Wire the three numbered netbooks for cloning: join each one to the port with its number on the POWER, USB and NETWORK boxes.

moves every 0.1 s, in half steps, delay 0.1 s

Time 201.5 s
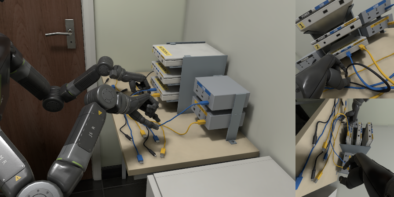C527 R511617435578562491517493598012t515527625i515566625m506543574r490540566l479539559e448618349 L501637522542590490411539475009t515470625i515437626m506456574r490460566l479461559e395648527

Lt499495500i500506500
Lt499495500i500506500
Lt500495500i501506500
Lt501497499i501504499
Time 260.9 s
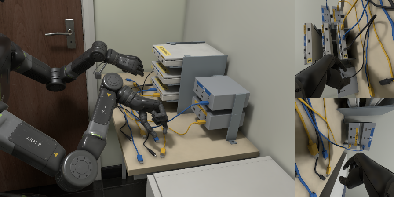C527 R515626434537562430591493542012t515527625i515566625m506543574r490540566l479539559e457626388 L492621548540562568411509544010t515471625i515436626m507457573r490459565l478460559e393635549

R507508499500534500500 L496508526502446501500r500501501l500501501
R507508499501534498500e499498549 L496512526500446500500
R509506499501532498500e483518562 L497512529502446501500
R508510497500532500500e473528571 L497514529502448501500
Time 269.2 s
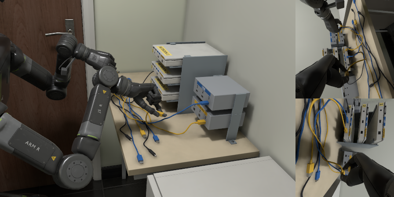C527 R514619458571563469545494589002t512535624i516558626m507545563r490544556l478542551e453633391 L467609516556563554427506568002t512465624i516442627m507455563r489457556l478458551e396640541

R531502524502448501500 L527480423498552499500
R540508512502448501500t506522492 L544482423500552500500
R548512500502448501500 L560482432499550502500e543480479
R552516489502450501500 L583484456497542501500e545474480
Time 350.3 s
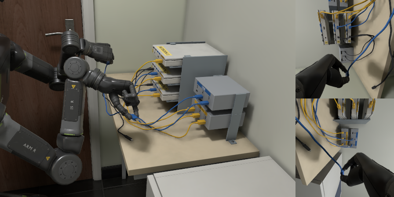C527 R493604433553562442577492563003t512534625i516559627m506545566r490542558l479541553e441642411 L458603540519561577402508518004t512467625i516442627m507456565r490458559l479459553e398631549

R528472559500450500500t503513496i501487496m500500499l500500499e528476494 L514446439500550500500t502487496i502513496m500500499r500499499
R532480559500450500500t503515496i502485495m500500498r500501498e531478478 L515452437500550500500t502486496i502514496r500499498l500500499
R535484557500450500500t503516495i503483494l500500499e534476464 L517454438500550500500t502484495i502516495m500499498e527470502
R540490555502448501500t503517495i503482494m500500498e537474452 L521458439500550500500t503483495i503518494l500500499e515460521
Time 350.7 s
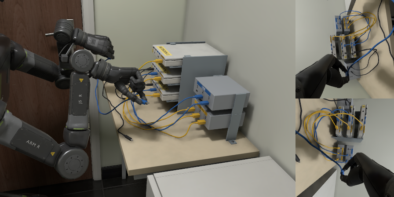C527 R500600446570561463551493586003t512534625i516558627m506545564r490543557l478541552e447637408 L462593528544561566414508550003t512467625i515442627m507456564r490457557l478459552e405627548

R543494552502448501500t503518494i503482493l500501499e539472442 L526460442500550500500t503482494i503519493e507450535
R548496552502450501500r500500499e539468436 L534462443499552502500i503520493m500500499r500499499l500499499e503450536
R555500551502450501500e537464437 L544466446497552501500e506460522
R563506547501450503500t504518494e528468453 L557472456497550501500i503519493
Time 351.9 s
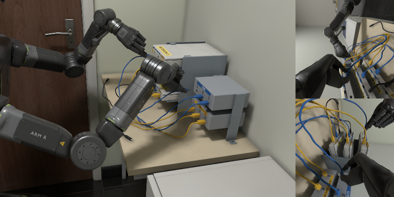C527 R538604475574563523476493597003t513534625i515559627m506545563r490543556l478542551e463616397 L502585512577562515475508597003t511467625i516443627m507455563r490457556l478458551e415612548

R518502503t504516495i503483494 L516500502t504488497i502511497
R506500500500500500500t503511496i502488496 L506498502t504489497i502510497m500500501
Rt502510497i502489497m500500501l501499500 Lt503488497r500501501l501501501
Rr500500501l501499501 Lm500501502
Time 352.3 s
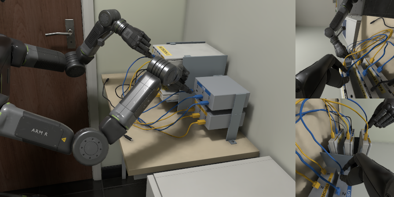C527 R541604475574563524476492597004t514533625i516559627m506545563r490543556l478542551e464614399 L504585512577562515475508597004t512467625i516442627m507455564r490457556l478458551e416612547

R499500497t501512497m500500502
hold
hold
hold
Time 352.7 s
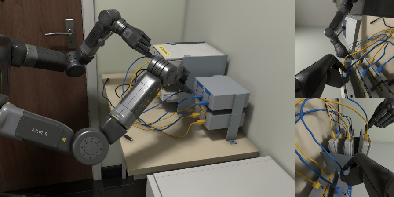C527 R541605475574563523476492597003t513534625i516559627m506545565r490543557l479541552e464615398 L504585512577562515475508597003t512467625i516441627m507456565r490458557l478459552e416612547

R503498497501496503500t502512496i502487496 L500498500493498501500t502487496i501513496
R508498497500494504500t502513496m500500499e509480495 L502498501487498501500m500499499
R507498499500496504500 L504500502487498501500t503487496
R504498500r499500499l500500499e507482492 L502500501488498502500r500499499
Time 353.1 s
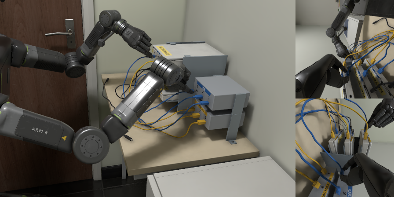C527 R542605475572564525474492596003t513534625i516559627m506545564r490543557l479541552e465612398 L505585513577563512474514596003t512466625i515441627m507455564r490458557l478459552e416613547

R504496502m500500499e506488496 L500500500491498501500m500500499l500499499
R504496500
R507500499 L500498500497500501500
R508498501 L502496501
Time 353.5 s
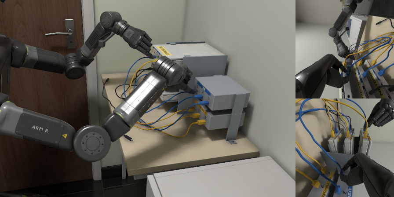C527 R543605475572565525474492596003t513534625i516559627m506545564r489542556l478541551e466610397 L505585513576564510473518595003t512467625i515441627m507455563r490457556l478458551e416614547

R509498499t502514496i502486496 L504496500
R509500499t502516495i502484495m500500499 L506498500
Rt501518494i502482494 L508500501
Rt501519494i502480493 L509500504
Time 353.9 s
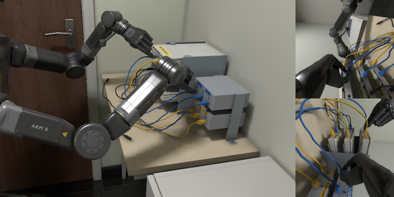C527 R544605476572565526473491596003t514534625i517559627m506545563r489542556l478541551e466610398 L506585513576565509473518595003t513467625i515441627m507455563r490457556l478458551e416613546

Rt501521493i502478492 L509502504
Rt502523492i503477491 L509502504t502485496i503516495
Rt502522492 Lt501484495i503518494
Lt501482494i503520493
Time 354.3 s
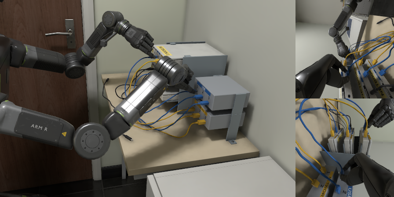C527 R544605476572565526473491596002t513535625i515559627m506545563r489542556l478541551e466610398 L507585513576565509473518595003t514466625i516441627m507455563r490457556l478458551e417613546

Lt501480493i503521492
Lt501478492i504523491
Li504524491
hold
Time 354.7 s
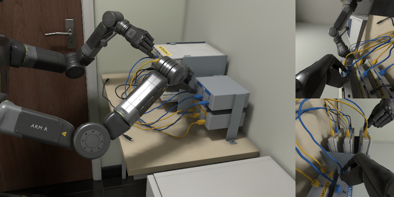C527 R544605476572565526473491596002t513534625i516559627m506545563r489542556l478541551e466610398 L507586514576565509473518595002t513466624i520442627m507455563r490457556l478458551e417613546

hold
L504500500
hold
Lt503478492m500500499
hold
R507500499t502525490i504473488 L507500499t505474489i500526488
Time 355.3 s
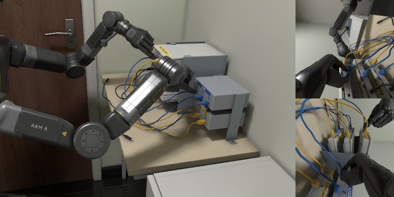C527 R544605476572565526473491596002t513534625i516559627m506545563r489542556l478541551e466610398 L507586514576565509473518595002t513466624i521442627m507455563r490457556l478458551e417613546

R507502499t502526490 L508498497t505473489i500527487
R511502500t502527489i504472488 L512498496
R513504499l500501500 L515500500i504528488
R518504499i503473488 L518502503
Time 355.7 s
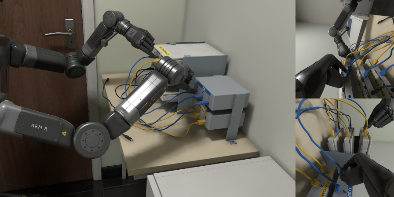C527 R544605476572565526473491596002t513535625i517559627m506545563r489542556l478541551e466609398 L508585513576565509473518595003t514466625i516442627m507455562r490457556l478458551e417612545

R522506500 L521504506
R523506501 L523506507
R524508499 L524508505t503474490i505530487
R520506499
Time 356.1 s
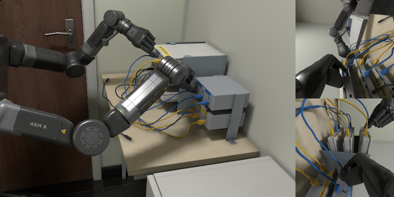C527 R546605476572565526473491596002t513535625i515559627m506545563r489543556l478542551e466608399 L509585513576565509473518595002t515466625i516442627m507455562r490457556l478458551e418612545

R519504497t504526490i505471487 L516506504
hold
hold
hold
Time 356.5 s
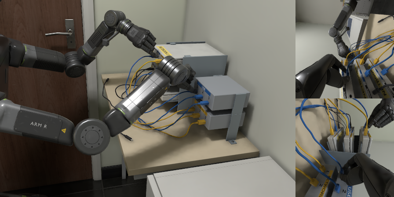C527 R546605476572565526473491596002t515535625i517559627m506545563r489543556l478542551e466608400 L509585513576565509473518595003t515466625i516442627m507455562r490457556l478458551e418612545

hold
hold
R509502499t501516495i501482494 L515512511t503472489i505531486
R501498498t500503499i500497499 L516514513t503470488i506532485
R500498500t500499500i500501500 L516516513i506533484
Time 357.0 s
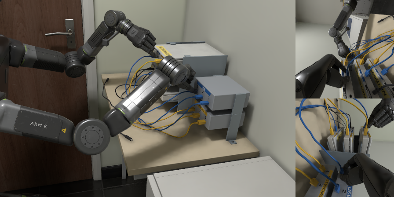C527 R546605476572565526473491596002t515535625i517559627m506545563r489543556l478542551e466608399 L509585514576564509474518595002t515466625i516442627m507455562r490457556l478458551e418612545

R501496498i501501500
R498498499t500498500i500501500 L511510509
R498498499t500498500i500501500
Rt500493499i499506498m500499503r500499502l501499502
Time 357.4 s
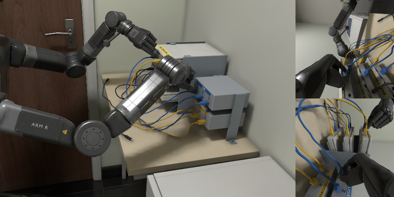C527 R545604476572564526474491596006t515533625i517562628m506545563r489543556l478542551e466608399 L510586514576564509474518595002t514466624i516442627m507455562r490457556l478458551e418612545

Ri498507498m500499506r501497504l500499503
Rt500496500i498504498r500498506l501498505
Rt500499500m500500506r500499504l500499503
Ri499498500m500500503l501498504
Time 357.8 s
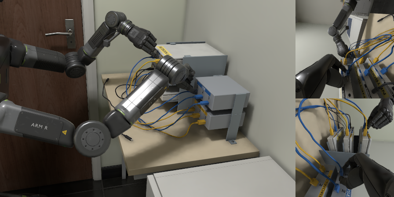C527 R545604476572564525474491596014t515527624i515568625m506544568r490540561l478540555e466608399 L510586514576564509474518595002t514466624i516442627m507455562r490457556l478458551e418612545

Rm500500502r500500502
Rm500500502l501499503
Rr500500502
Rm500500502r500500502
R503502503m500500502r500500502l500500501
Rm500500502
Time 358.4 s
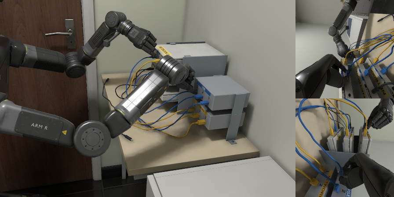C527 R545604476572564526474491596013t515527624i515566626m507543572r490540565l479539559e466608399 L510586514576564509474518595002t514466624i516442627m507455562r490457556l478458551e418612545

hold
hold
L506502507t503477492i504526490
R500498500 L501498503t501492498i501509498
R494494498 L499496502t500501500i500499500
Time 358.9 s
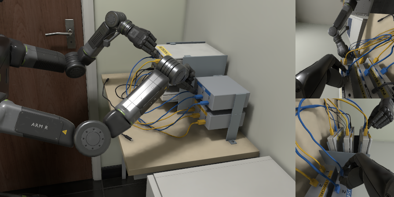C527 R546605476572565526474491596013t515527624i515566626m507543574r490540566l478539560e466608399 L510585514576564509474518595002t514465625i517441627m507455562r490457556l478458551e418612545

R483486495 L497498501
R460478486 Lt500502500i500498500
R441474480500502500500 L495498502t500502500i499497500
R428482475500512500500 L486492503t500505499i499492499m500500502r500501501l500501501
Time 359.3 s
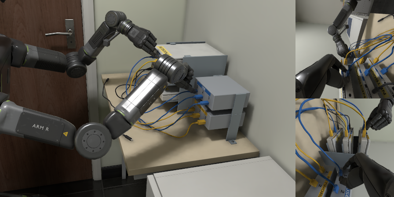C527 R541602475572565525474492596013t515527624i515566626m507543574r490540566l478539560e466611395 L510585514576565509473518595006t514469625i516441627m507455562r490457556l478458551e418612546

R424494475500522500500t500502500i500498500 L472486510t500508499i498487497m500501506r500500503l500500503
R428508475501528498500t501504499i501495499 L451490534500494500500t500505500i498487496m500502506r500501504l500501504
R433516475501530498500t500501500i500498500 L435502560500488500500t501501500i499495497m499501507r500501503l501502506e453524535
R438524477500532500500t500503499i500495499 L427524578502478501500t501498500i500503500m499500506r500503504e434538540
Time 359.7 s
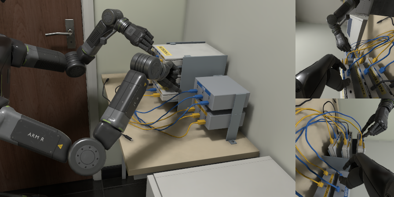C527 R527602469576564514489491599009t515530624i515563625m507543574r490540566l478539560e461620388 L503584519576564511471518594018t514475624i514428624m507457568r490458559l478459554e412614550

R444528477500532500500t500508499i501492498m500500498r500501498l501501498 L428540581504468502500t501496500i501501501m499499505r500502506l501502505e423546540
R448532479498534499500t500500501i500501500m500500501r500500501l501500500 L430552575504460502500i500505501
R451532478499534497500t500498501r500500501 L434554566504456502500i500504500m500500502
R453530478499534497500l500500501 L436556560504454502500
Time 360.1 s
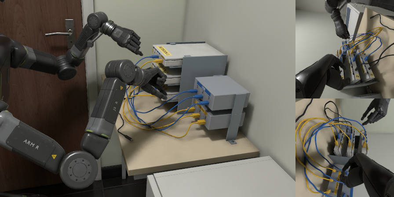C527 R516608464578563497511492599004t515533624i516560624m507543574r490540565l479539559e456628387 L489592535571564529450516585013t515471624i515431625m506456573r490460565l479461560e396623558

R453530477500534500500 L438556557506452502500i500501500
R453530478500534500500 L439558555506452502500t500494499i501506499m500500499r500500499l500500499e429540504
R453532478501534498500 L441556554506452502500t500499500i500501500m500499500r500500501e435540495
R453534478499534497500 L441558554504452502500t500497499i500503499r499500500e438538492
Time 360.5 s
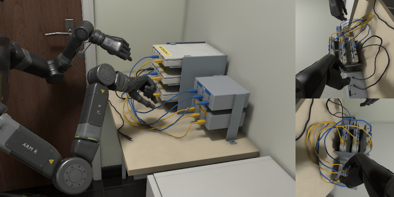C527 R507614459575562479534491594009t515530624i515564625m507543575r490540566l479539560e451634388 L476604548557564552425514565008t515469624i515435625m506457574r490460565l479461560e381631559

R453536477498534499500 L440558557504452502500t501491498i501509498m500500498r500499498l500499498e437534491
R451538478498534499500 L441562560506454502500t500499500i500501500m500500501r500499500l500499500
R449538477501532498500 L442560563506456502500t500496499i500503499m500500499r500500499l500500499
R449544477501530498500 L442564563504458502500t499507502i499495502m500500502r500500502l500500501
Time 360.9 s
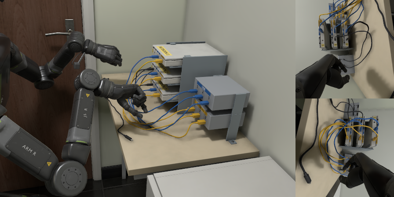C527 R497622454569561462554491583009t515530624i515564625m507543575r490540566l479539560e445641391 L463616560536563569408511538001t516464623i516440624m506457573r490459565l478460558e368638557

R452546476500526500500 L442566563504464502500m500500501
R463548480498518499500 L453566552504474502500t500506501r500500501
R473544487 L465558538504484502500
R486532492 L479542520502492501500
